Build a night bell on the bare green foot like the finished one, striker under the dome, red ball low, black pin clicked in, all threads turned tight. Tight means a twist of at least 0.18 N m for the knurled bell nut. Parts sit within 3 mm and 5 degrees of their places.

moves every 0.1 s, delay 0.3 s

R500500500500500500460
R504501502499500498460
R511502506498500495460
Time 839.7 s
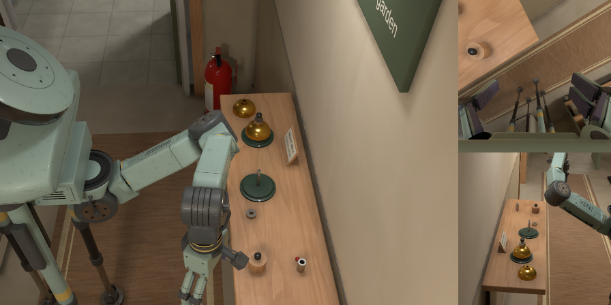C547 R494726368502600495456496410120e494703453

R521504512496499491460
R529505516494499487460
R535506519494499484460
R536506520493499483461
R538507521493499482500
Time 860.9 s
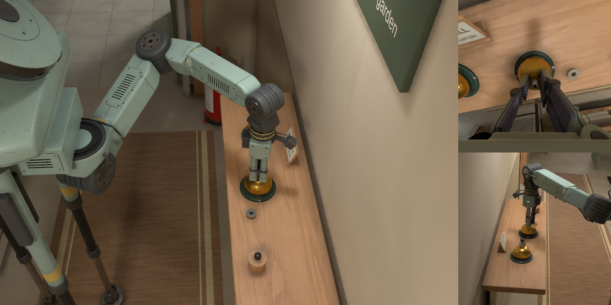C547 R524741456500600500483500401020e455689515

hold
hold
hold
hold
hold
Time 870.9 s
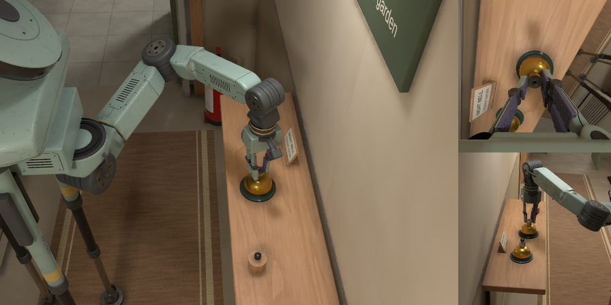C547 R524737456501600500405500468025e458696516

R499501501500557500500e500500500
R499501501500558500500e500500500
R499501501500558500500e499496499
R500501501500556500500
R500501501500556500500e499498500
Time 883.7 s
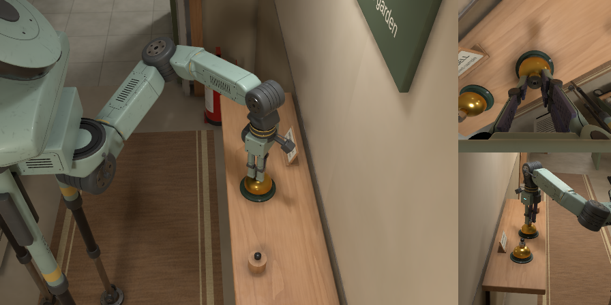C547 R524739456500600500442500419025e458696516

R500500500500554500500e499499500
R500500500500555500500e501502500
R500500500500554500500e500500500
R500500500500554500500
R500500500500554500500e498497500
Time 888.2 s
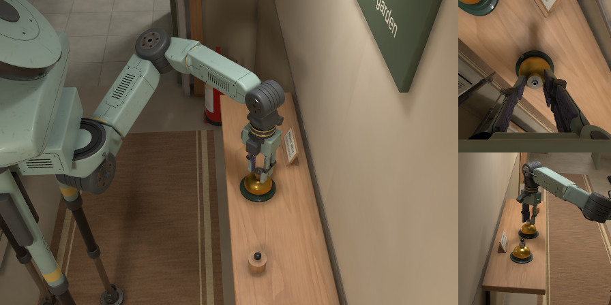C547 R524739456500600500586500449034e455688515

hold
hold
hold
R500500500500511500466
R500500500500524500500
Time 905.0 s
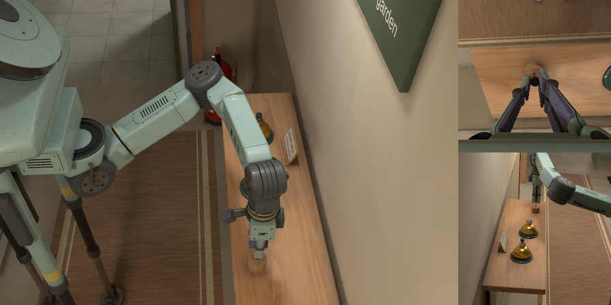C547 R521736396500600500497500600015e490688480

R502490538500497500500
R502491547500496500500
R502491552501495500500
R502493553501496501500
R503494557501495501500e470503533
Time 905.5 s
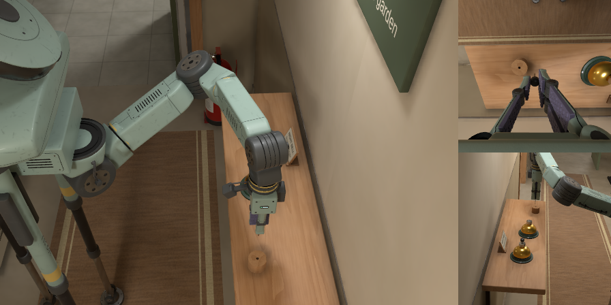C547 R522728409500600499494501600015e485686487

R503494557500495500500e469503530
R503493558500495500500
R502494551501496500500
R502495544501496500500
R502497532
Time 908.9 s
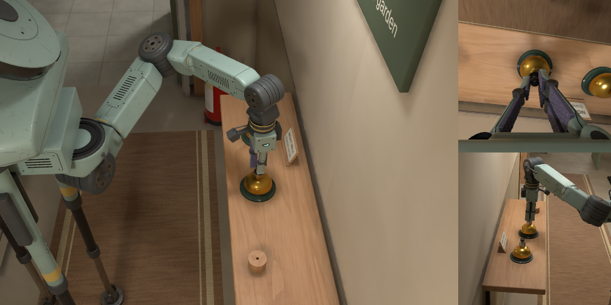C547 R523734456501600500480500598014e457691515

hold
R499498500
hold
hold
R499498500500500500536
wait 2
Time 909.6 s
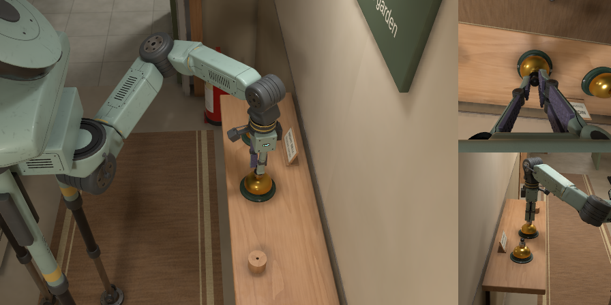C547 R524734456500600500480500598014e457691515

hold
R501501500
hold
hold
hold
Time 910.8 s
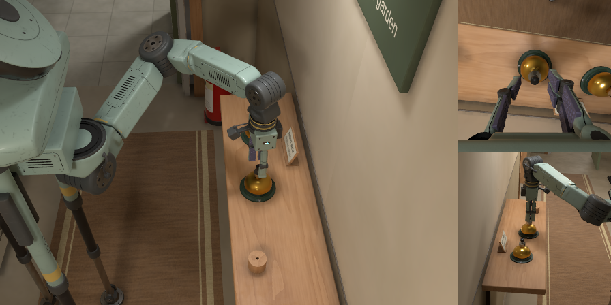C547 R523731456500600500480500598051e457690515

R475475497502500488500
R479483497501500490500
R486489498501500493500
R493496499
R498499500
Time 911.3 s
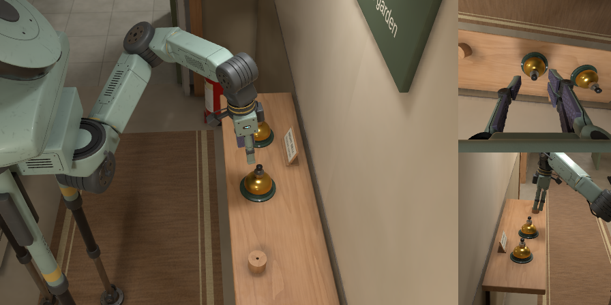C547 R514717455516599503480501598050e448684517

R500500500
hold
hold
hold
hold
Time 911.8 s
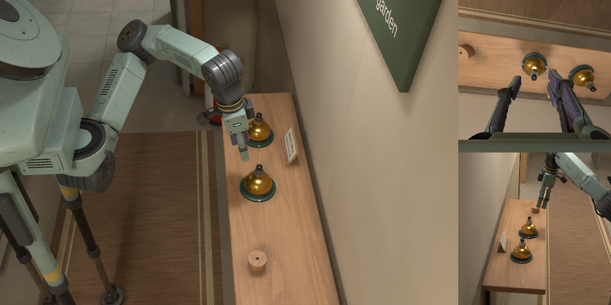C547 R511715454520598503480501598051e444683518

hold
hold
hold
hold
hold
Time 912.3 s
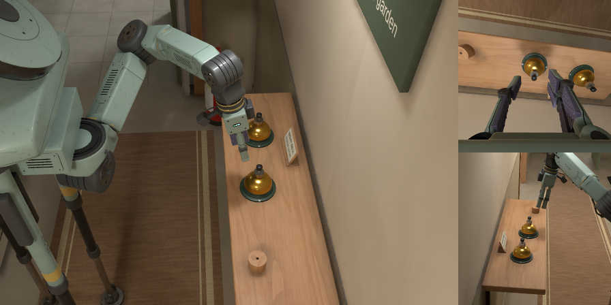C547 R511715454520598503480501598051e444683518

hold
hold
hold
hold
hold
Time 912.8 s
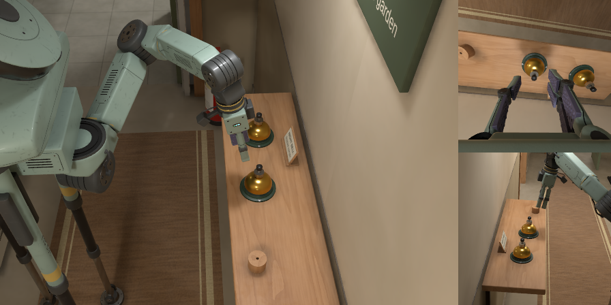C547 R511715454520598503480501598051e444683518

done
